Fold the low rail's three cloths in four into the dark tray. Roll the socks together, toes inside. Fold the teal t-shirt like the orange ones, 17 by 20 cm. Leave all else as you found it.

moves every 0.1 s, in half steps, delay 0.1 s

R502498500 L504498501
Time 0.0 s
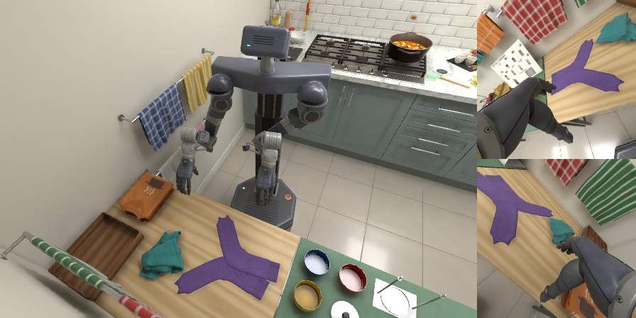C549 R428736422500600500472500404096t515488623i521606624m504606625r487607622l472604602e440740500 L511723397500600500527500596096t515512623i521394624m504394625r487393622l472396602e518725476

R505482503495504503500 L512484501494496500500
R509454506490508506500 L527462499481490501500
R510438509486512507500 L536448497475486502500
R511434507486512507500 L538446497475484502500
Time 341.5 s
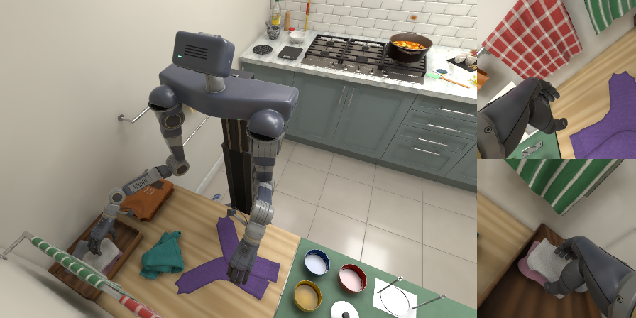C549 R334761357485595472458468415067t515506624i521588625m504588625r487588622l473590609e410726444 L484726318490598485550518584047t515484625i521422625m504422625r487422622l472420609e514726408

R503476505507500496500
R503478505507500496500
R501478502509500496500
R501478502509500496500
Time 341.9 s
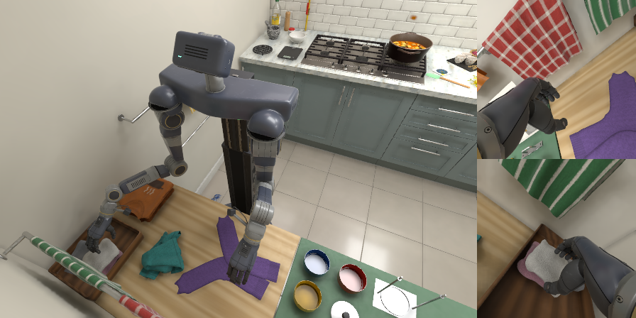C549 R334757358489597477457475413067t515506624i521588625m504588625r487588622l473590609e408725442 L484726318490598485550518584047t515484625i521422625m504422625r487422622l472420609e514726408

R501476504507500496500
R487466511507500496500
R469452515507500496500
R461448515507500496500
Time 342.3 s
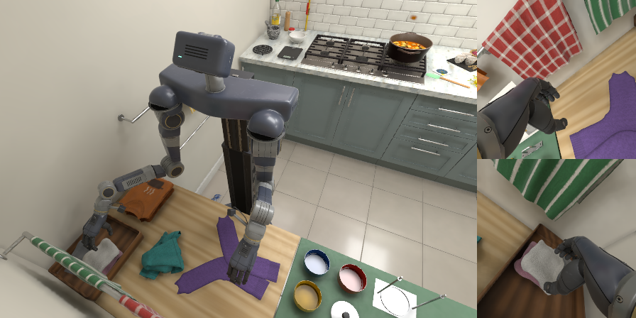C549 R332750359491598483457481412067t515506624i521588625m504588625r487588622l473590609e404724440 L484726318490598485550518584047t515484625i521422625m504422625r487422622l472420609e514726408

R461448515509500496500
R463448515509500496500
R463448515507500496500
R461448517507500496500
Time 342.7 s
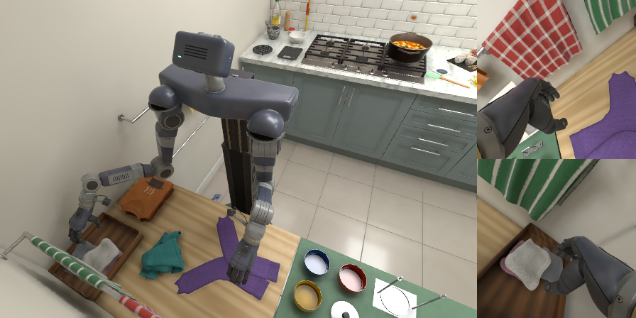C549 R323739363495599490456488411067t515506624i521588625m504588625r487588622l473590609e393721435 L484726318490598485550518584047t515484625i521422625m504422625r487422622l472420609e514726408

R465452514507500496500
R481470510504500499500
R495490505
hold
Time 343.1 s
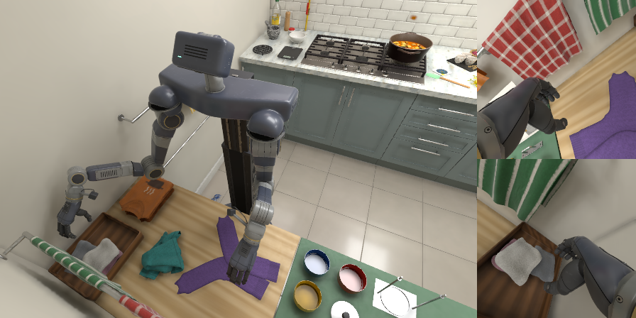C549 R317731365497600494456493410067t515506624i521588625m504588625r487588622l473590609e384716432 L484726318490598485550518584047t515484625i521422625m504422625r487422622l472420609e514726408

hold
R530502497500514500500t500504500i500495500m500496500r500496500l500497500
R555506493500526498500t500505500i500494500m500495500l500496500
R564506493500530498500m500495500r500495500l500496500
R564506493502532499500m500499500
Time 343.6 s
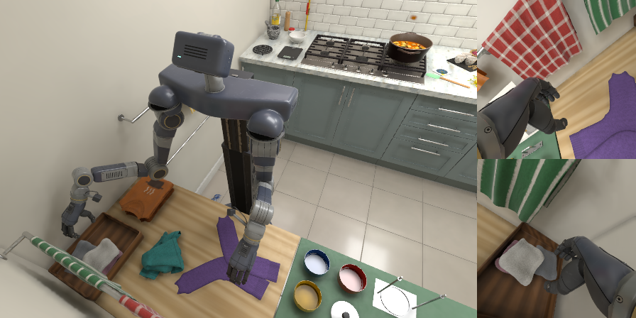C549 R323732364497600494447494415061t515509624i521584625m504585625r487585622l473587609e389719433 L484726318490598485550518584047t515484625i521422625m504422625r487422622l472420609e514726408

R564506493502532499500t500509500i499495500m500498500
R562508493500530498500t500503500i500498500m500499500
R562508493500530498500t500499500i500501500
R562506493503530497500
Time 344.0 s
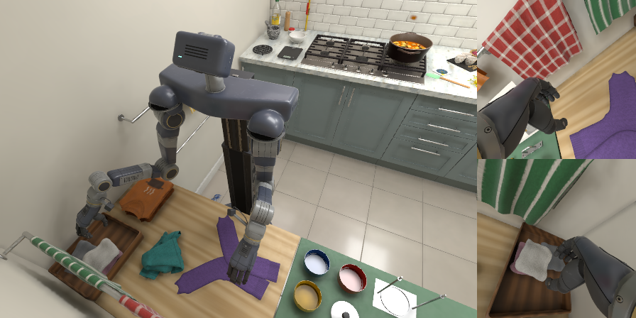C549 R336734363497600496428495430051t515515625i521579625m504582625r487583622l473585609e400723435 L484726318490598485550518585047t515484625i521422625m504422625r487422622l472420609e514726408

R561506495503530497500t500498500
R561508495500532498500
R562508493500532498500
R562506493500530498500
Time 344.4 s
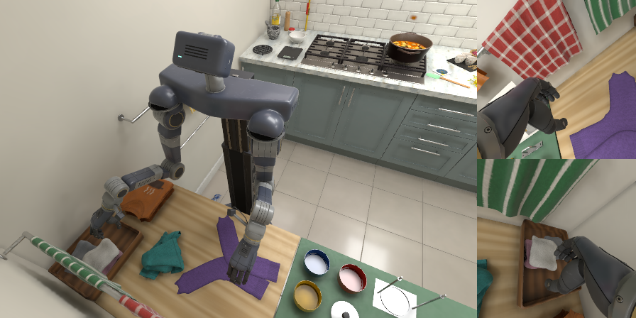C549 R350735362498600498414497449055t515512625i521582625m504582625r487583622l473585609e406724436 L484726318490598485550518585047t515484625i521422625m504422625r487422622l472420609e514726408

R561508495501530496500
R561508495503530497500
R562508493502530499500
R555506493500530498500
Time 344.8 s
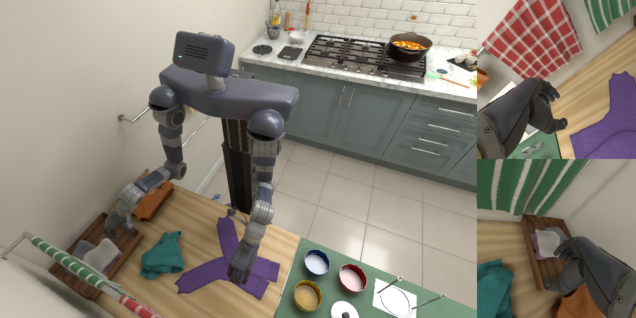C549 R364737360499600499404499471055t515512625i521582625m504582625r487583622l473585609e408724435 L484726318490598485550518584047t515484625i521422625m504422625r487422622l472420609e514726408

R533502498500518498500
R512500501
hold
hold
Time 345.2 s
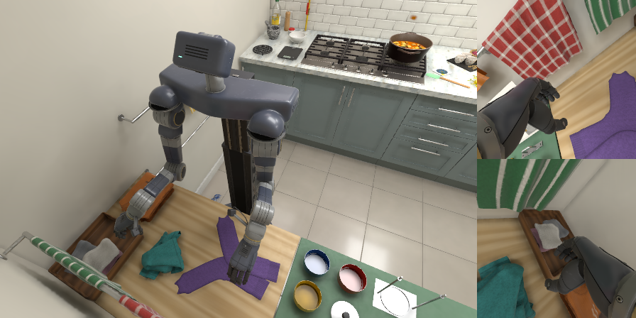C549 R372738359499600500401499485055t515512625i521582625m504582625r487583622l473585609e408724432 L485726318490598485550518585047t515484625i521422625m504422625r487422622l472420609e514726408

hold
hold
B499504505
B496515518
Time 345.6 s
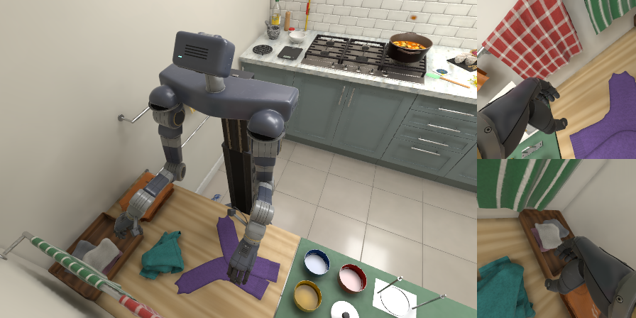C549 R372738359500600500401500484055t515512625i521582625m504582625r487583622l473585609e408724432 L485726318490598485550518585047t515484625i521422625m504422625r487422622l472420609e514726408

B491530534
B486542548
B483549557
B483550558
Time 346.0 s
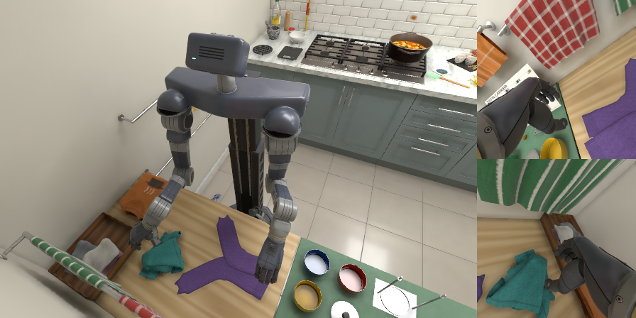C549 R397738345500600500404500473055t515512625i521582625m504582625r487583622l473585609e422724424 L513726318492598484540518590047t515484625i521422625m504422625r487422622l472420609e529726410

B486544551
B489532538
L485496502 B494516521
hold
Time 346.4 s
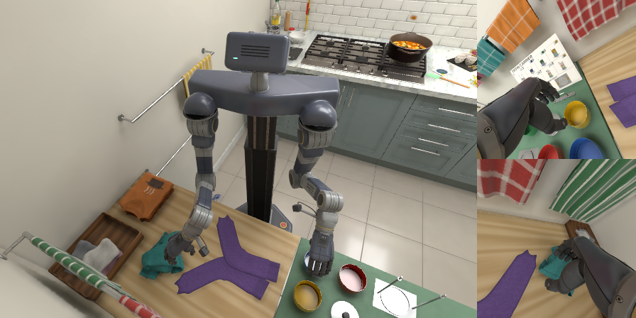C549 R432738334499600500409499459055t515512625i521582625m504582625r487583622l473585609e446724414 L551726323494598483527518595047t515484625i521422625m504422625r487422622l472420609e554726417

hold
hold
hold
hold
